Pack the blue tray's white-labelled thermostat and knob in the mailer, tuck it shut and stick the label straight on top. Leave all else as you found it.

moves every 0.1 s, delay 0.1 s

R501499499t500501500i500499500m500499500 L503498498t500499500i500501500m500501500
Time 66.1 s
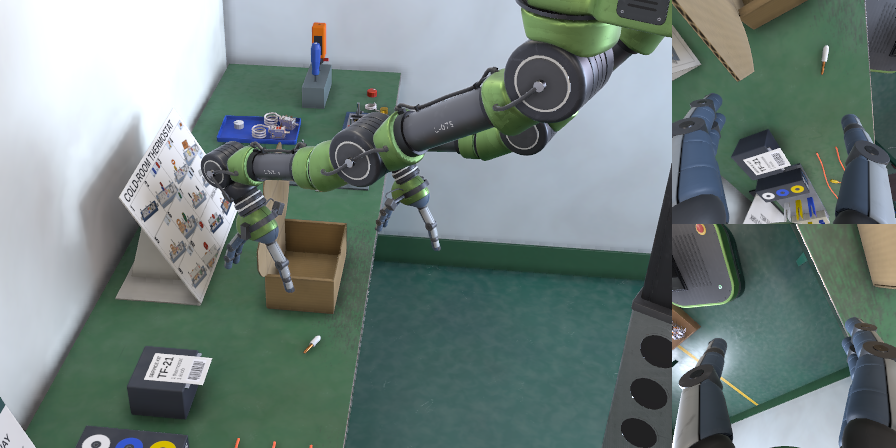C532 R544788694500600500419500558126t500425646i512574647m488574647e599701663 L464766625500600500581500442126t500575645i512426647m488426647e516677590

R501498499502500502500t500509500i500491500m500491500 L501497496501502499500t500495500i500505500m500505500
R501495499504500506500t500512500i500488500m500488500 L499496492502506498500
R503490499507500510500t500511500i500489500m500489500 L496494488504510497500t500495500i500505500m500505500
R504484499509500514500t500510499i500490499m500490499 L495492484506514495500t500495500i500504500m500504500
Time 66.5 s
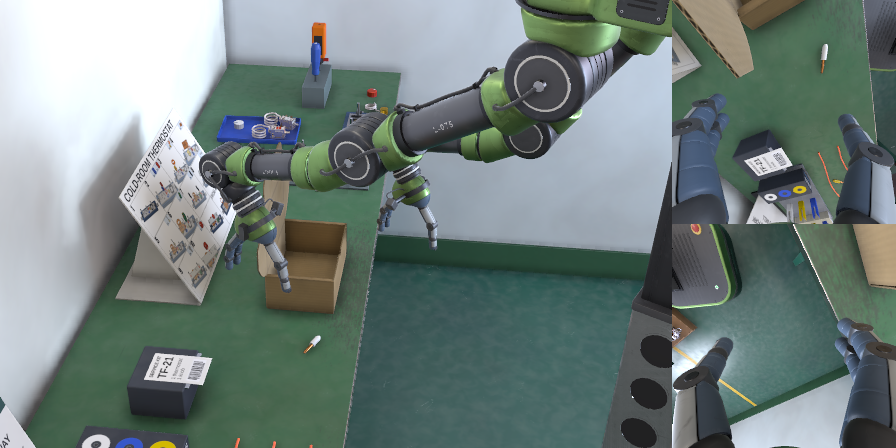C532 R543787694497600502419496558112t500435646i512564647m488564647e601703662 L463765624502600501579499439123t500571646i512431647m488431647e516677590

R513478500512499515500t500511500i500489500m500489500 L494491481508516493500t500495500i500505500m500505500
R524474503514497515500t500511500i500489500m500489500 L492490480510517492500t500496500i500504500m500504500
R540477509514495511500t500512500i500488500m500488500 L491490480512517492500t500496500i500504500m500504500
R553484514513494505500t500511500i500489500m500489500 L492491481513517492500t500496500i500504500m500504500
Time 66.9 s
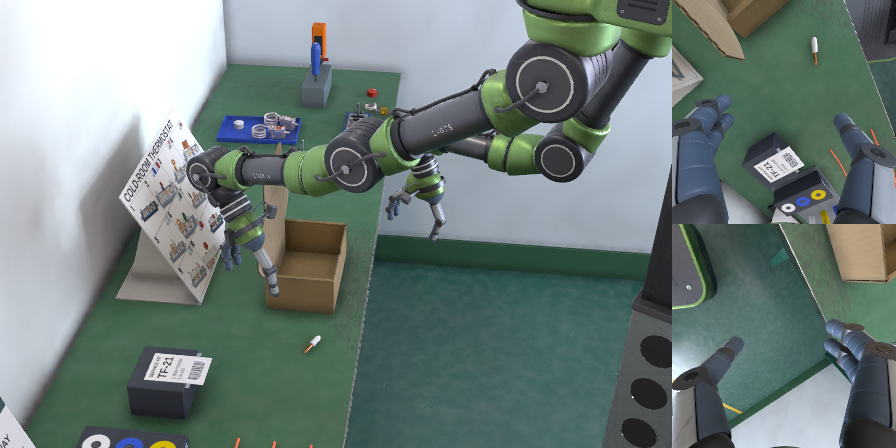C532 R547780695480597515420475555088t500447646i512552647m488552647e616711653 L460763619510599510567500426112t500565646i512436647m488436647e514677586

R563492518511494500500t500511500i500489500m500489500 L493492482515517493500t500496500i500504500m500504500
R567496519509494496500t500511500i500488500m500488500 L493492483516517493500t500496500i500504500m500504500
R568498520508495494500t500512500i500488500m500488500 L494493485517516494500t500496500i500504500m500504500
R568498519506496492500t500512500i500488500m500488500 L495494487517515495500t500496500i500504500m500504500
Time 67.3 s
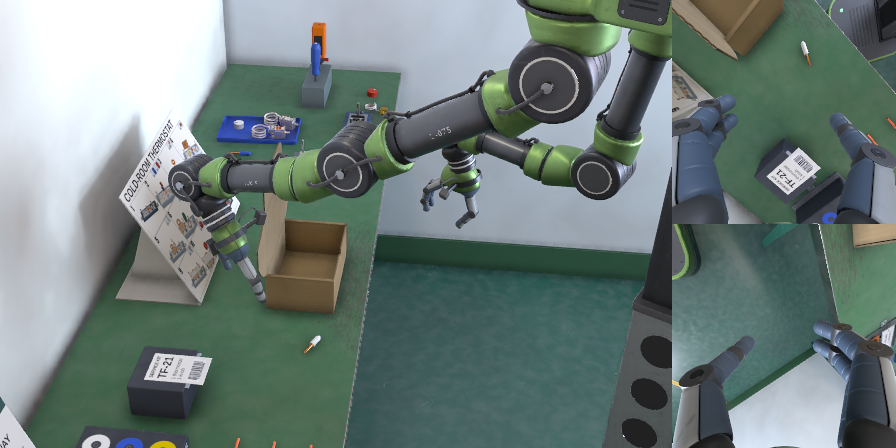C532 R567777701477594525417468545062t500460646i512539647m488539647e633716644 L458761614522595523552509415102t500560646i512441647m488441647e510676581

R568498520505498491500t500504499i500497499m500497499 L495494486516513497500t500496500i500504500m500504500
R568498520503499491500t500515496i500488497m500488497 L494493485514510497500t500496500i500504500m500504500
R568498520502500491500t500504499i500497499m500497499 L493492483513510498500t500496500i500504500m500504500
R568498520501501491500t500515496i500488498m500488498 L493492483515510498500t500496500i500504500m500504500
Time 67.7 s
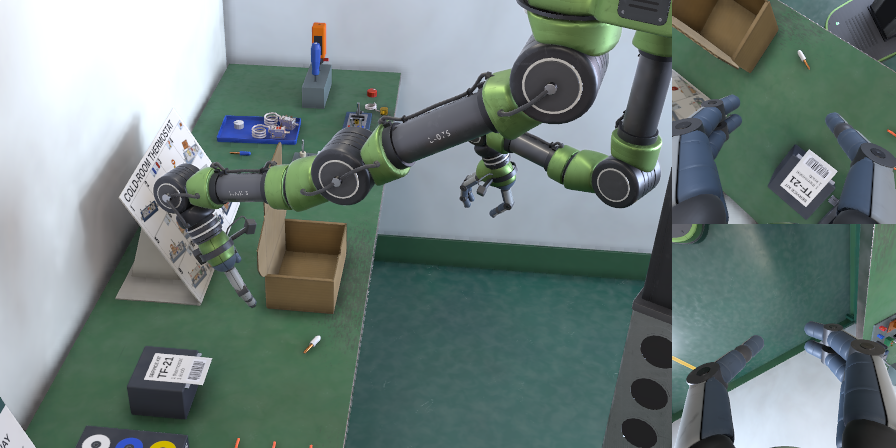C532 R590776708485594529413473541039t500472644i512528645m488528645e643717638 L455759609530588536540523411093t500556646i512445647m488445647e508676576

R568498519501500492500t500498501i500502501m500502501 L493493483518512499500t500496500i500505500m500505500
R568498519502499494500t500496502 L493494484520512500500t500496500i500505500m500505500
R568498519503498497500 L494494484520512501500t500496500i500505500m500505500
R569498519504498498500i500502501m500502501 L494494484520511502500t500496500i500505500m500505500
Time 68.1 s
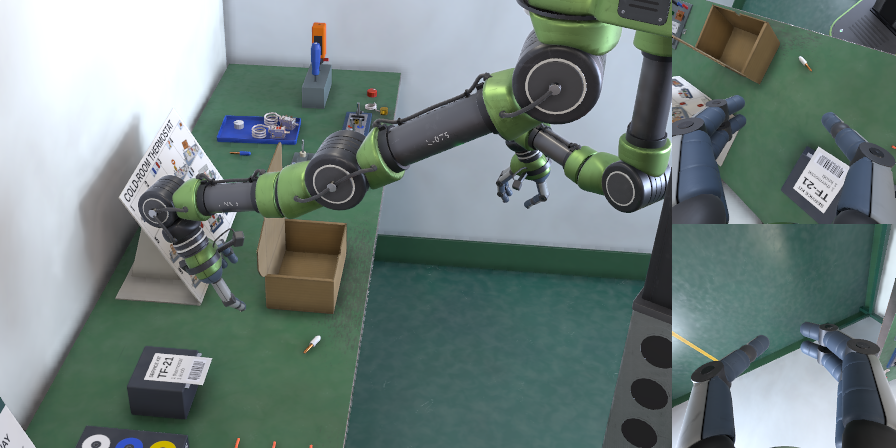C532 R612776715492595530411479540036t500473645i512527646m488527646e647716633 L453757604537579549528540413084t500551646i512450647m488450647e505675570

R569498519503497499500 L494493484520511503500t500496500i500505500m500505500
R569498519502497499500 L494493485520511505500t500496500i500505500m500505500
R569497520501497499500 L494493485520511506500t500495500i500505500m500505500
R569497520500497498500 L494494485520510507500i500505500m500505500
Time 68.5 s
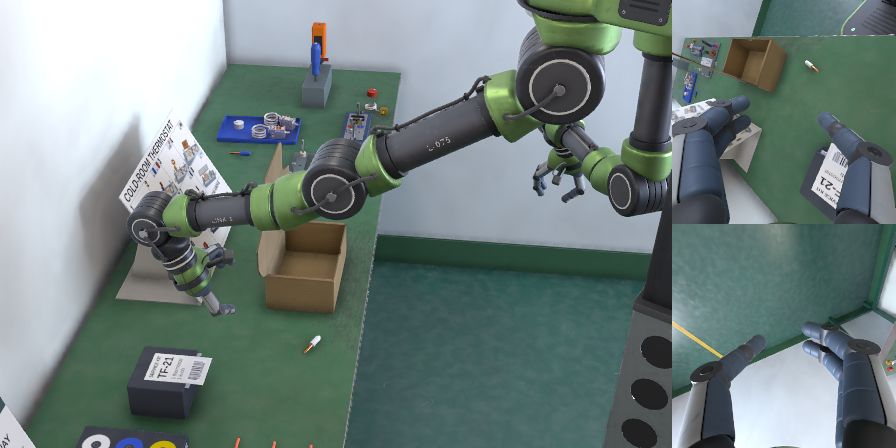C532 R634775721491594533409479537040t500471646i512528647m488528647e647716627 L450755600542568561516560422074t500547646i512456647m488456647e504676564

R570497520499496498500 L493494485520510508500t500495500i500505500m500505500
R570497520497496498500 L493494484520510509500t500495500i500505500m500505500
R570496520496496498500 L493493484519510510500t500495500i500505500m500505500
R570496520495497498500 L493493483519510510500t500495500i500505500m500505500
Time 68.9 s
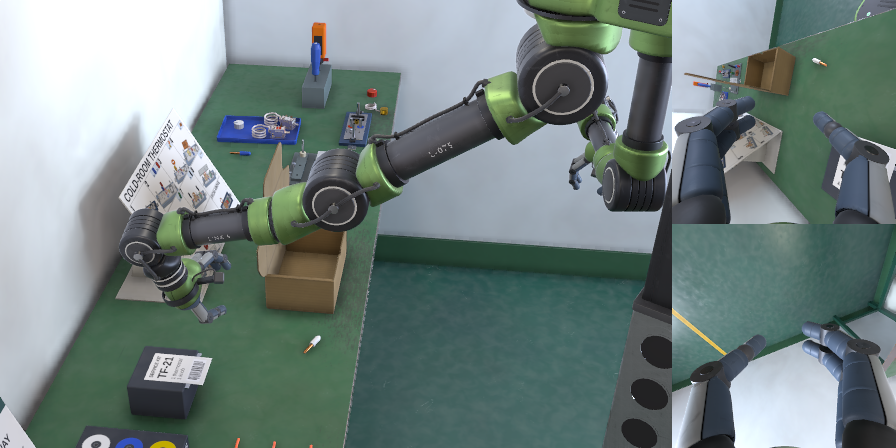C532 R657774728491595530408481533040t500471646i512528647m488528647e644716629 L447753595544556570501578437063t500541646i512461647m488461647e504677557

R570496520495497498500 L493492483518509511500t500495500i500505500m500505500
R570496520495497498500 L493492483517509512500t500495500i500505500m500505500
R570496520495496497500 L493492483516509513500t500495500i500505500m500505500
R569495519495496497500 L493492484514508513500t500495500i500505500m500505500
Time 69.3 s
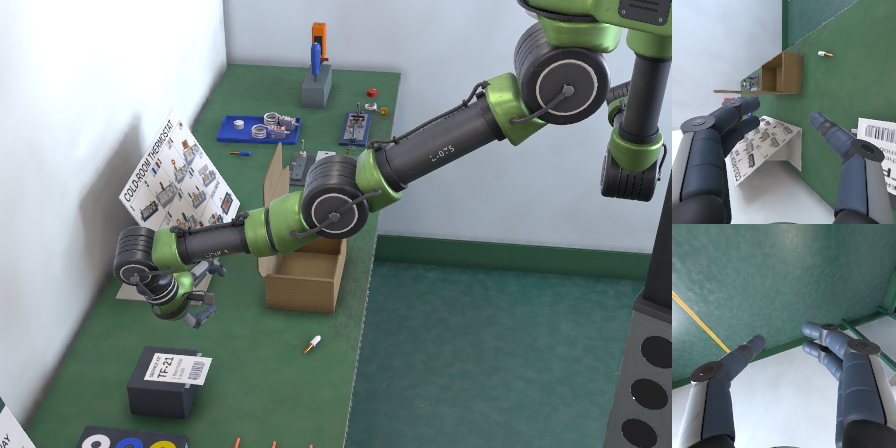C532 R679773734491597524406484530040t500471646i512528647m488528647e645717641 L445750590545547576484588455052t500536646i512466647m488466647e503677552

R566495518495497498500 L494493486511507512500t500495500i500505500m500505500
R561496517496497498500 L496494489509505510500t500494500i500505500m500505500
R552497514496498498500 L498496492506504507500t500494500i500505500m500505500
R541497511497498498500 Lt500494500i500505500m500505500
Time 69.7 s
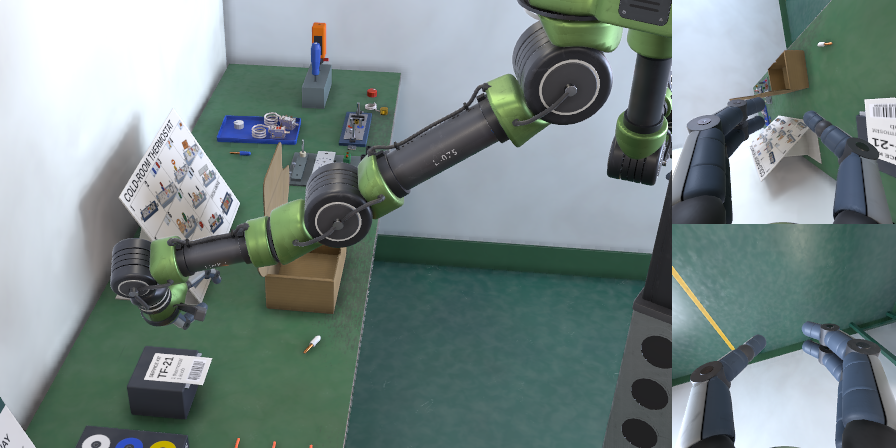C532 R700771740492598519404487527040t500471646i512528647m488528647e652715654 L442748585546543578469590468041t500530646i512472647m488472647e503677547

R527498507 Lt500494500i500505500m500505500
R515498503499499499500 Lt500494500i500505500m500505500
Lt500494500i500505500m500505500
Lt500494500i500505500m500505500
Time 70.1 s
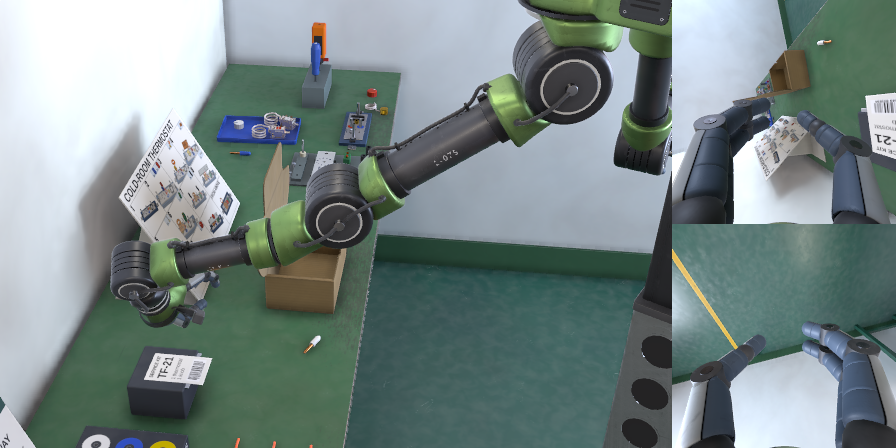C532 R709771743493598516404489526040t500471646i512528647m488528647e657713661 L442748585546543578467590470028t500523646i512477647m488477647e503678547

Lt500494500i500505500m500505500
Lt500494500i500505500m500505500
L501499500t500494500i500505500m500505500
Lt500494500i500505500m500505500
